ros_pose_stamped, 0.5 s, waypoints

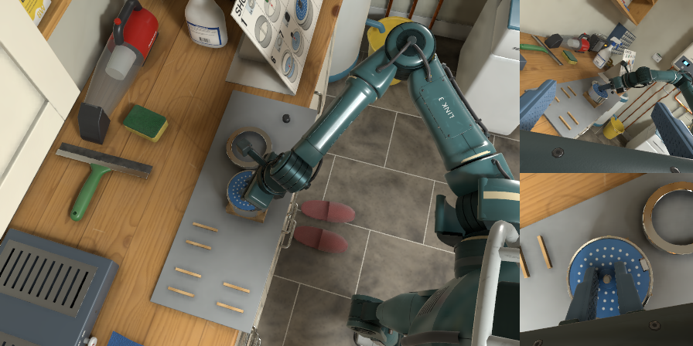R 491 -276 91, 46 -14 -88, -28 -96 0, 20. L 430 201 297, 35 -94 -7, -84 -34 42, 110. Base. Camera 354 106 1064, 11 -39 -91, -98 -19 -4
right_pose: {position: {x: 0.4908, y: -0.2761, z: 0.0914}, orientation: {x: 0.959, y: -0.137, z: 0.247, w: 0.035}}
right_gripper: {position: 0.0201}
left_pose: {position: {x: 0.4303, y: 0.2012, z: 0.2973}, orientation: {x: 0.678, y: -0.279, z: 0.461, w: 0.500}}
left_gripper: {position: 0.1100}
base: {forward: 0.0000, left: 0.0000, turn_left: 0.000}

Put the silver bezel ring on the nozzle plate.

right_pose: {position: {x: 0.4914, y: -0.2769, z: 0.0954}, orientation: {x: 0.959, y: -0.137, z: 0.247, w: 0.035}}
right_gripper: {position: 0.0321}
left_pose: {position: {x: 0.4304, y: 0.2013, z: 0.2973}, orientation: {x: 0.678, y: -0.279, z: 0.461, w: 0.500}}
